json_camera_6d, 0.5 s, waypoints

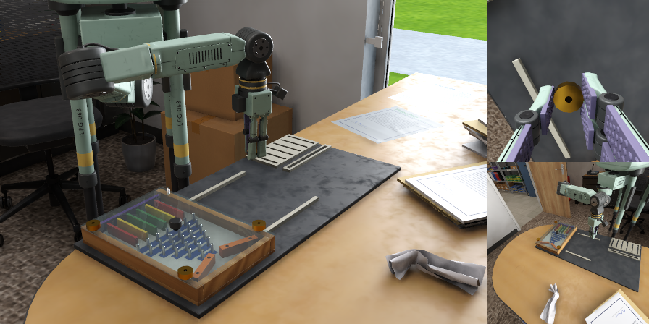R 23 -33 1393, 1 91 42, 46 37 -81, 25. Base. Camera 668, -1 -91 -42
{"arm": {"position": [0.023, -0.033, 1.393], "rotation": [0.886, -0.197, 0.420, 0.463, 0.365, -0.807], "gripper": 0.025}, "base": [0.000, 0.000, 0.000]}

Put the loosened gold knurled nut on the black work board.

{"arm": {"position": [0.100, -0.049, 1.429], "rotation": [0.892, 0.175, -0.416, -0.451, 0.378, -0.808], "gripper": 0.019}, "base": [0.000, 0.000, 0.000]}
